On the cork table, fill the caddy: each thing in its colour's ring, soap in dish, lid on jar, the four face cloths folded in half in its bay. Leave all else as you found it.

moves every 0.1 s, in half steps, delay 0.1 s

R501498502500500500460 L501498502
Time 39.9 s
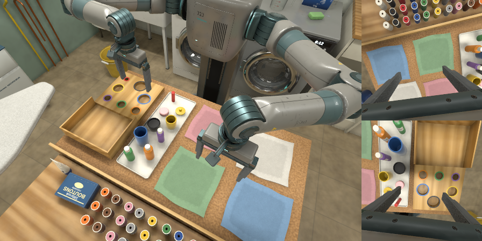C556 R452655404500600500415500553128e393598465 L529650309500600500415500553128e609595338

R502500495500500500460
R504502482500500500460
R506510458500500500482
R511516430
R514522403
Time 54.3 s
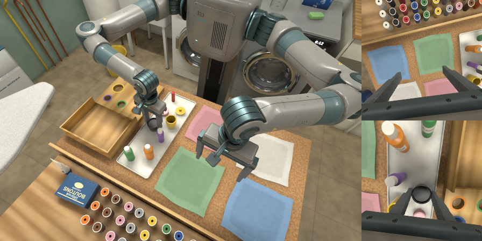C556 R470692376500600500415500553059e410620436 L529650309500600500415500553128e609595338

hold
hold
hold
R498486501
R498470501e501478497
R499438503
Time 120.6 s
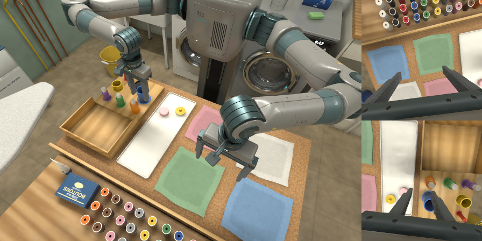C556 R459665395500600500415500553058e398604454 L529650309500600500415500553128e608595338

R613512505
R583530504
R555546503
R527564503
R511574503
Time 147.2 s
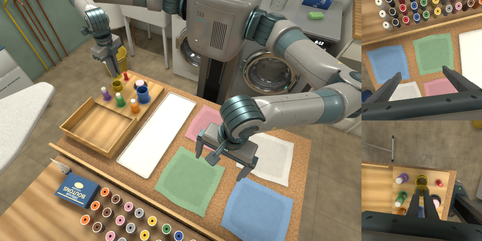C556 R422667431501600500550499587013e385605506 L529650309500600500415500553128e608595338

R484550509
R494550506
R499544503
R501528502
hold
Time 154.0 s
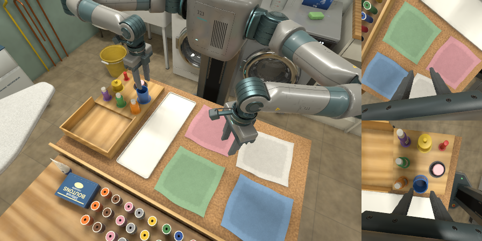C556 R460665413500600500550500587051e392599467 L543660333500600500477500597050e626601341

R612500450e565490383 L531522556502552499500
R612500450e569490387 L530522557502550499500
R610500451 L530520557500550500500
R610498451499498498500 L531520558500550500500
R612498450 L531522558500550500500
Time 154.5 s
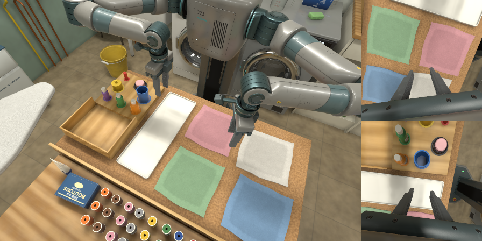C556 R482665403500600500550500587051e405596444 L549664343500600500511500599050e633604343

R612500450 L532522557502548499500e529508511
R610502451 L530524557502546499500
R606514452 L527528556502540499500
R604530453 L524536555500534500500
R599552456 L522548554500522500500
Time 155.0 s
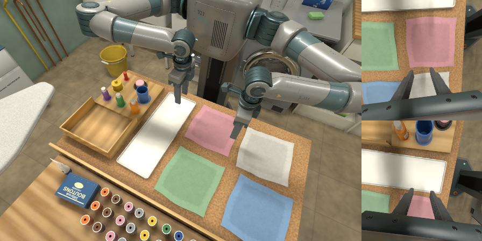C556 R503666393500600501549500587051e422596425 L555669354500600500541500591050e638606345

R594570456 L520558551500514500500
R582582463 L515564547
R567584469e565550456 L512564537
R546580481e543550471 L507564528
R526574490e527548483 L504564519
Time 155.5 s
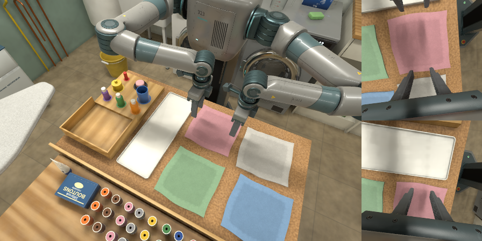C556 R520680385500600501549499587051e439604413 L558681362500600500549500587050e641611346

R512570498e513548490 L501564511
R504566500 L499562507
R503552501 L500552504
R501538502 L499538503
R499528503 L499526503
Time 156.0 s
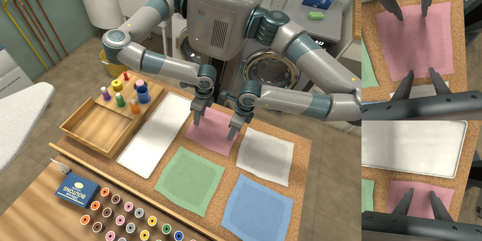C556 R522693384500600500549500587051e443613410 L558693364500600500549500587050e640617346

R499520503 L501520502
R499512503
R499506503
L499502503
hold
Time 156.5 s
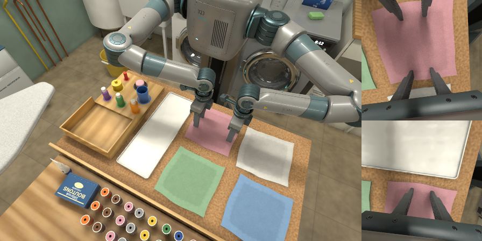C556 R522696384500600500549500587051e443615410 L559696364500600500549500587050e640619346

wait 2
R499502503500500500496 L499500503500500500496
hold
R499502503500500500496
R499502503500500500496 L499500503500500500496
R499502503500500500496
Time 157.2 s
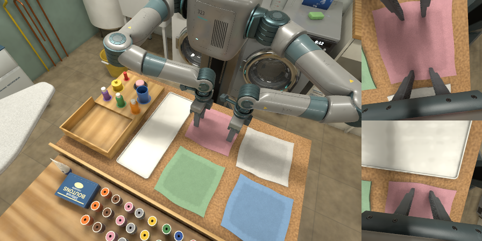C556 R522697384500600500549500587045e443616410 L558697364500600500549500587046e640619346

R499502503500500500496 L501500502500500500496
R499502503500500500496
R499502503500500500496 L501502502500500500496
R499502503500500500496
R499502503500500500496 L499502503500500500496
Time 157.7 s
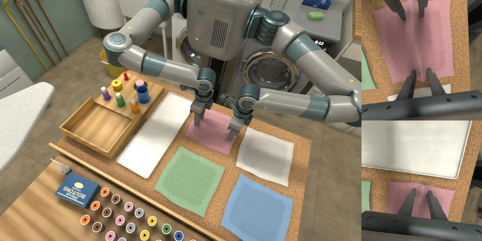C556 R522697384500600500549500587036e443616410 L559697364500600500549500587035e641619346

R499502503500500500496
R499502503500500500496 L499500503500500500496
R499502503500500500496
R499502503500500500496 L499500503500500500496
R499502503500500500496
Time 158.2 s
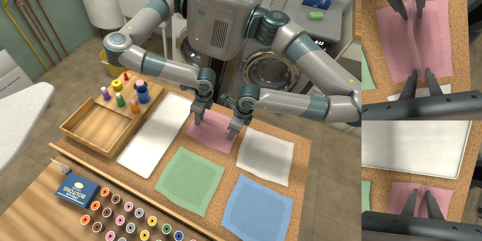C556 R523697384500600500549500587027e443616410 L558697364500600500549500587027e641619346

R499502503500500500496 L499500503500500500496
R499502503500500500496
R499502503500500500496 L499502503500500500496
R499502503500500500496
R499502503500500500496 L499502503500500500496
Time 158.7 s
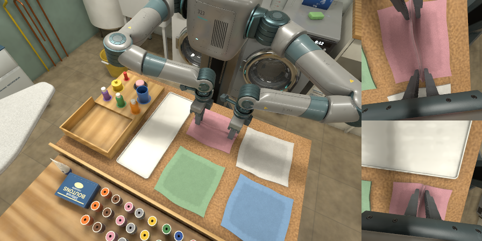C556 R523697384500600500549500587018e443616410 L558696364500600500549500587016e641619346

R499502503500500500496
R499502503500500500496 L499500503500500500497
R499502503500500500497
R499502503500500500497 L501500502500500500497
hold
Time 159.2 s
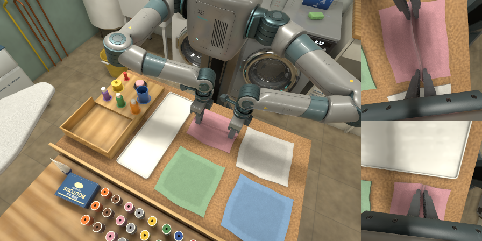C556 R523697384500600500549500587010e443616410 L558696364500600500549500587010e641619346

R499502503500500500497 L499502503500500500497
hold
hold
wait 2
R499494503500500500506 L499492503500500500506
R499484503 L501482502
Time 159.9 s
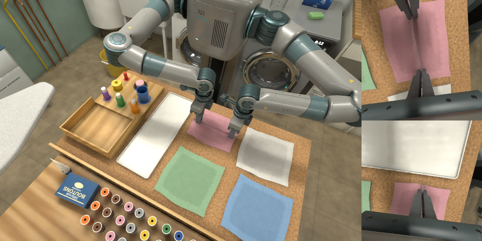C556 R523697384500600500549500587005e443616410 L558697364500600500549500587005e641619346

R499466503 L501464502
R498448504 L499446503
R498428504 L499428503
R499416503 L499418503
R499410503 L499410503
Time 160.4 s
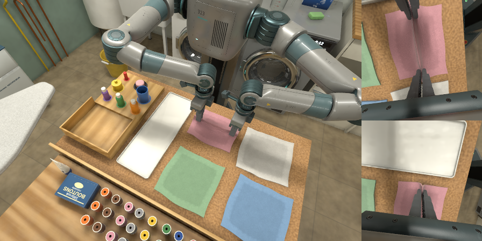C556 R522690384500600500549500587005e442611410 L558690364499600500549500587005e641616346

R499406503 L499408503
R499406503 L499406503
R498406504 L499406503
R497410502 L497408502
R491414500 L492414502
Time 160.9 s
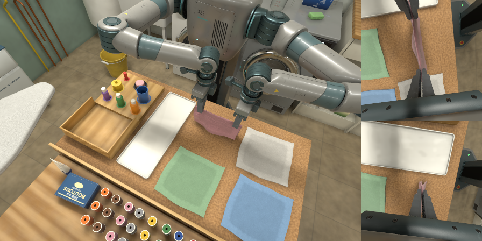C556 R522672384500600500549500587005e442600411 L558672364499600500549500587005e641608346

R484422500 L484422500
R474428499 L476428498
R463438496 L465436495
R449444492498500501500 L451444491497500499500
R431454488497498502500 L433454487496498500500e430470478
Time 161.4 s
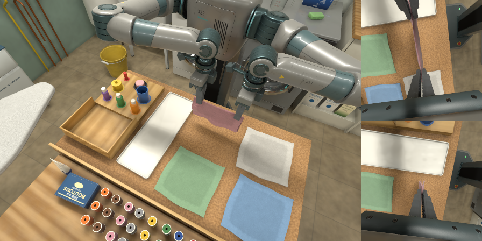C556 R519657383500600500549500587005e440592414 L555657363499600500549500587005e637601345

R412464483 L415464484e415470475
R394476479496500505500 L397474480495498503500e400476474
R381484476496500505500 L383482476e393480473
R375490474496500505500 L376490476493500504500
R373494475496500505500 L372494473
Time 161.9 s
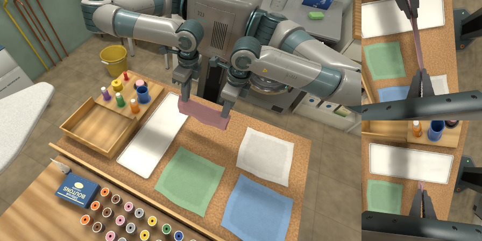C556 R503651379499600498549503587005e429589422 L539651359499600498548502588005e620596340

R371494474496498505500 L371496474493500504500
R371494474493498504500 L371496474493498504500
R371494474 L373496475493498504500
R371494474493500504500 L372496473493498504500
R371494474 L372494473493500504500
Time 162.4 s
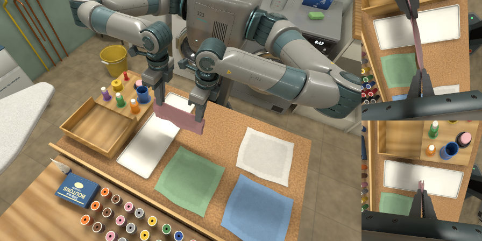C556 R478650373497600495548506588005e416592433 L514650354498600495548505588005e597593337

R371494474494500506500 L372494473493500504500e384492510
R371494474 L372494473493500504500e389492515
R371494474494498506500 L372496473491498505500e389494519
R371494474 L372496473e389498524
R372494473493500504500 L372496473494498506500e389498528
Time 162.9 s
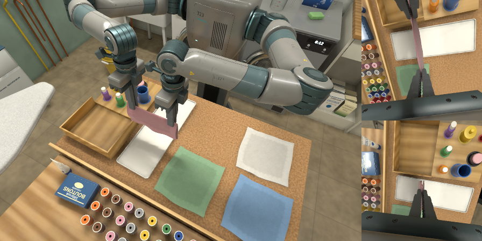C556 R453649368496600492547509588005e407594442 L489649348496600492547509588005e575592339

R372494473493500504500 L374494472494498506500e388498533
R373494475493500504500 L372494473491500505500
R375496481493498504500 L375496479491500505500
R377498489 L378498487491500505500
R380500499494500506500 L382502498
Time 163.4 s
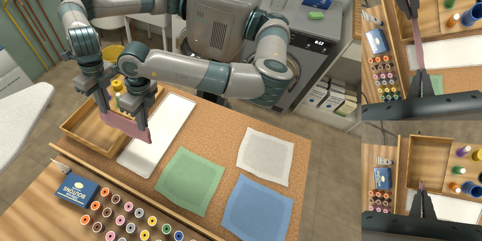C556 R428648362494599488547513588005e402595449 L464648343494599489546513588005e553591345

R386500509494500506500 L387502507493500504500
R393502519494500506500e476504543 L394506516493500504500
R398504528 L400506527493498504500
R406506537495500503500 L407510534493500504500
R412508543495500503500 L412510540493500504500e415508569
